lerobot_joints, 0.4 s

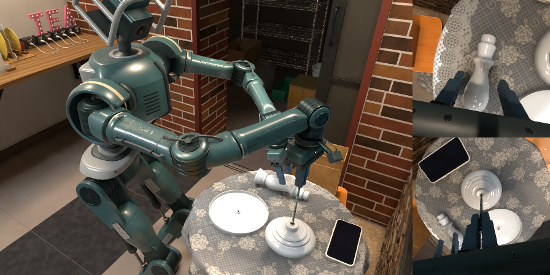R joints 87 21 -73 59 -101 102 67, 595 -167 981, 0 0 -100, -50 -86 0, 5. L joints 79 19 -94 81 -114 69 52, 557 40 830, 30 -8 -95, -25 -97 0, 58. Torso joints 362. Base. Camera 543 -892 1562, -23 81 -54, 96 27 -1
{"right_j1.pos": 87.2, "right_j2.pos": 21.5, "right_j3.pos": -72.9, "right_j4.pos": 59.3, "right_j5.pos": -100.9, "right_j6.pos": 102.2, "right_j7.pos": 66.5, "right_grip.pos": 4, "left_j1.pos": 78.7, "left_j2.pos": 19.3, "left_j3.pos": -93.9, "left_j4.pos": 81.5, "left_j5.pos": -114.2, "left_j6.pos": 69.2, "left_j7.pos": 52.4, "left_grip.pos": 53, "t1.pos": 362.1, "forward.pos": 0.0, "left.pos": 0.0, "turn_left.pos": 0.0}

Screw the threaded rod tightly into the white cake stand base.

{"right_j1.pos": 84.3, "right_j2.pos": 20.5, "right_j3.pos": -67.5, "right_j4.pos": 59.1, "right_j5.pos": -105.9, "right_j6.pos": 104.7, "right_j7.pos": 117.7, "right_grip.pos": 0, "left_j1.pos": 78.4, "left_j2.pos": 19.2, "left_j3.pos": -94.1, "left_j4.pos": 81.2, "left_j5.pos": -114.4, "left_j6.pos": 68.9, "left_j7.pos": 52.4, "left_grip.pos": 53, "t1.pos": 365.5, "forward.pos": -0.1, "left.pos": 0.0, "turn_left.pos": 0.0}
